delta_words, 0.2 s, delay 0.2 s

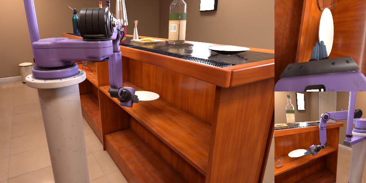R -17 407 1041, 38 49 79, 20 -87 44, 4. Camera 1126, -1 32 95, 100 2 0

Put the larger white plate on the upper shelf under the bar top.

R right 43 down 56 away 19 cw 5 close 4
